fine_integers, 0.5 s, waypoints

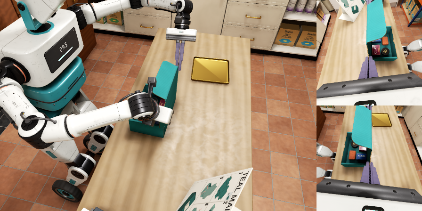R 596 -103 176, 3 58 -81, 100 -4 0, 2. L 573 191 176, 12 -58 -81, -98 -20 0, 2. Base. Camera 793 -677 889, -23 64 -73, 94 34 -1
59644,-10317,17607,-19087,-18265,-6172,182,57332,19075,17616,20614,-16900,6713,186,0,0,0

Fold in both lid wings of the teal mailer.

57133,-8955,17305,-25346,-11268,-8299,35,55031,17371,17324,26545,-9316,8577,1,-2,-4,-3
